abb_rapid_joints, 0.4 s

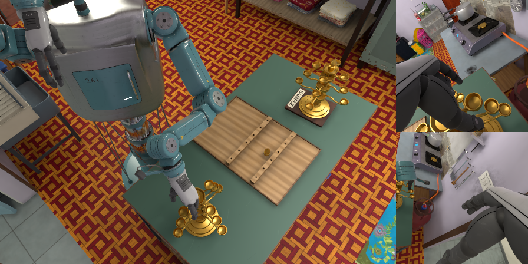R joints 148 20 -80 108 -69 100 -89, 287 -30 1455, 0 0 -100, 100 0 0, 96, tips 15 -12 123, 21 106 124, 4 106 125. L joints 49 24 -40 95 13 -97 76, 577 207 1087, 13 -16 -98, -77 -63 0, 49, tips 15 -3 124, 15 -90 125, 6 -44 74. Torso joints 446. Base. Camera 865 263 1939, -54 3 -84, 15 99 -7
T_ROB_R: MoveAbsJ [147.6,20.2,-80.0,107.6,-68.6,99.8,-89.3], vmax, fine, tool0;
T_ROB_R: g_MoveTo 96.0;
T_ROB_R: Set_thumb [15.0,-12.0,123.1];
T_ROB_R: Set_index [21.2,105.6,124.2];
T_ROB_R: Set_middle [4.0,106.3,125.3];
T_ROB_L: MoveAbsJ [49.3,23.8,-39.6,94.9,13.5,-97.0,76.2], vmax, fine, tool0;
T_ROB_L: g_MoveTo 48.9;
T_ROB_L: Set_thumb [15.2,-3.1,124.4];
T_ROB_L: Set_index [14.5,-90.2,125.2];
T_ROB_L: Set_middle [6.2,-43.8,73.9];
Set_torso [446.3];
Set_base [0.0,0.0,0.0];

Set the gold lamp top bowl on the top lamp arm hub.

T_ROB_R: MoveAbsJ [147.6,20.2,-79.9,107.5,-68.5,99.9,-89.3], vmax, fine, tool0;
T_ROB_L: MoveAbsJ [48.4,23.5,-41.5,92.6,12.6,-94.0,78.1], vmax, fine, tool0;
T_ROB_L: g_MoveTo 49.2;
T_ROB_L: Set_thumb [15.1,-2.4,124.4];
T_ROB_L: Set_index [14.6,-90.4,125.2];
T_ROB_L: Set_middle [6.2,-43.9,73.8];
